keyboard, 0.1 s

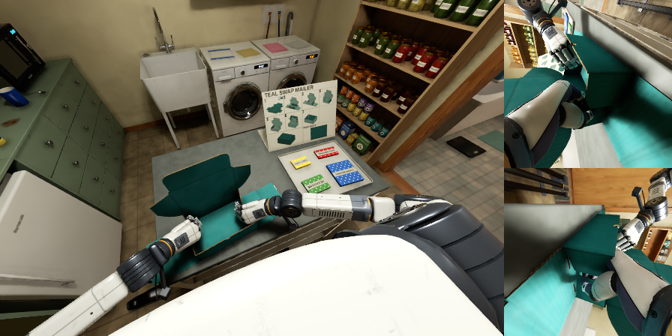R -36 650 285, -46 66 59, -78 2 -62, 3, tips 16 39 122, 21 61 124, 4 53 124, -12 55 122, -28 58 109. L -226 633 199, -27 77 59, -91 0 -42, 0, tips 15 -43 123, 21 -55 126, 3 -53 125, -12 -51 120, -28 -51 109. Base. Head -23 53. Camera 682, 0 80 61, 100 0 0

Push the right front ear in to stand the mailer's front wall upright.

R> d1 s1 x2
